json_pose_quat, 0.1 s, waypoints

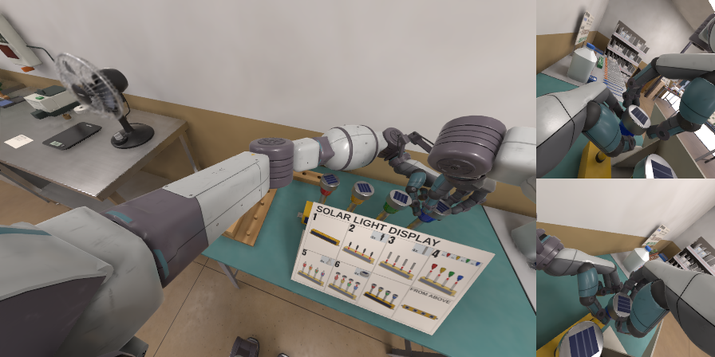R 576 -322 271, -7 -9 -99, 46 -89 5, 48, tips 21 24 153, 34 95 155, 8 91 154. L 590 -322 221, -89 -11 -44, -12 99 0, 21, tips 22 -29 153, 23 -84 154, 9 -56 78. Base. Camera 162 29 690, 62 23 -75, 35 -94 0
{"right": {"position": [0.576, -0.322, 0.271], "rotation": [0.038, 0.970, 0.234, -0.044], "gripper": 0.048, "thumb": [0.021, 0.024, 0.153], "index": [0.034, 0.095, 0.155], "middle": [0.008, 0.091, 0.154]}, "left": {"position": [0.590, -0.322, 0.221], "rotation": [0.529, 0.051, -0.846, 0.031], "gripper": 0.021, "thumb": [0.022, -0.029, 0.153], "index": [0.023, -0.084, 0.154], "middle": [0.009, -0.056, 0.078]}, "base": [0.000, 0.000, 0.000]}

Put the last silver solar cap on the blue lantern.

{"right": {"position": [0.574, -0.323, 0.270], "rotation": [0.040, 0.970, 0.233, -0.049], "gripper": 0.049, "index": [0.033, 0.096, 0.155]}, "left": {"position": [0.589, -0.324, 0.222], "rotation": [0.531, 0.055, -0.845, 0.034], "gripper": 0.005, "thumb": [0.026, -0.060, 0.144], "index": [0.027, -0.055, 0.145]}}
